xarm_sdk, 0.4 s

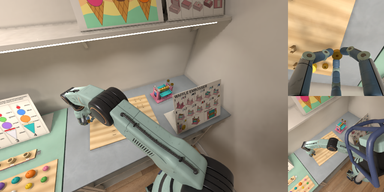R 565 370 81, 0 0 -100, 35 94 0, 20, tips 0 -16 146, 17 10 146, -15 10 146. Base. Camera 41 178 754, 63 -28 -72, -40 -91 0
arm.set_servo_cartesian([565.1, 369.9, 81.3, -179.9, 0.1, 159.3])
arm.set_gripper_position(119)
arm.move_thumb(0.0, -15.7, 145.9)
arm.move_index(17.4, 9.8, 146.3)
arm.move_middle(-15.5, 9.7, 145.9)
base.move(0.0, 0.0, 0.0)

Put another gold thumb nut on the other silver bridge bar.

arm.set_servo_cartesian([578.3, 293.3, 101.8, -179.9, 0.1, 169.7])
arm.set_gripper_position(31)
arm.move_thumb(0.0, -2.9, 139.3)
arm.move_index(-0.6, -0.2, 136.3)
arm.move_middle(0.3, 0.3, 136.9)
